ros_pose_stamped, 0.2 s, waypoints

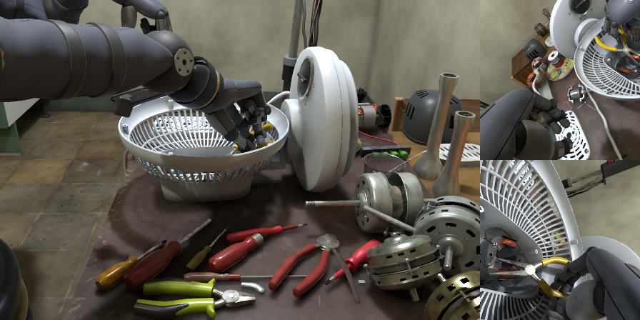R 706 -4 92, 53 0 -85, 24 96 15, 6, tips 14 36 124, 21 56 125, 5 58 125, -10 43 56, -22 42 51. L 518 220 172, 0 0 -100, -100 0 0, 12, tips 15 -33 124, 24 -61 126, 7 -60 125, -10 -40 66, -22 -39 60. Camera 666 -646 396, 3 89 -45, 100 -2 2
right_pose: {position: {x: 0.7063, y: -0.0038, z: 0.0923}, orientation: {x: 0.138, y: 0.952, z: 0.037, w: 0.272}}
right_gripper: {position: 0.0057}
right_thumb: {thumb_x: 0.0140, thumb_y: 0.0362, thumb_z: 0.1244}
right_index: {index_x: 0.0213, index_y: 0.0560, index_z: 0.1254}
right_middle: {middle_x: 0.0050, middle_y: 0.0579, middle_z: 0.1252}
right_ring: {ring_x: -0.0099, ring_y: 0.0431, ring_z: 0.0562}
right_little: {little_x: -0.0218, little_y: 0.0418, little_z: 0.0509}
left_pose: {position: {x: 0.5175, y: 0.2196, z: 0.1720}, orientation: {x: 0.707, y: -0.707, z: 0.000, w: 0.000}}
left_gripper: {position: 0.0122}
left_thumb: {thumb_x: 0.0150, thumb_y: -0.0333, thumb_z: 0.1244}
left_index: {index_x: 0.0236, index_y: -0.0608, index_z: 0.1258}
left_middle: {middle_x: 0.0065, middle_y: -0.0601, middle_z: 0.1251}
left_ring: {ring_x: -0.0100, ring_y: -0.0399, ring_z: 0.0664}
left_little: {little_x: -0.0216, little_y: -0.0387, little_z: 0.0600}

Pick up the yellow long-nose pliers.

right_pose: {position: {x: 0.7073, y: -0.0041, z: 0.0921}, orientation: {x: 0.139, y: 0.951, z: 0.037, w: 0.273}}
right_gripper: {position: 0.0000}
right_thumb: {thumb_x: 0.0153, thumb_y: 0.0438, thumb_z: 0.1219}
right_index: {index_x: 0.0208, index_y: 0.0521, index_z: 0.1237}
right_middle: {middle_x: 0.0050, middle_y: 0.0539, middle_z: 0.1238}
right_ring: {ring_x: -0.0100, ring_y: 0.0433, ring_z: 0.0561}
right_little: {little_x: -0.0215, little_y: 0.0418, little_z: 0.0508}
left_pose: {position: {x: 0.5178, y: 0.2196, z: 0.1718}, orientation: {x: 0.707, y: -0.707, z: 0.000, w: 0.000}}
left_gripper: {position: 0.0118}
left_thumb: {thumb_x: 0.0151, thumb_y: -0.0336, thumb_z: 0.1245}
left_index: {index_x: 0.0236, index_y: -0.0607, index_z: 0.1258}
left_middle: {middle_x: 0.0065, middle_y: -0.0599, middle_z: 0.1256}
left_ring: {ring_x: -0.0100, ring_y: -0.0399, ring_z: 0.0665}
left_little: {little_x: -0.0207, little_y: -0.0386, little_z: 0.0597}
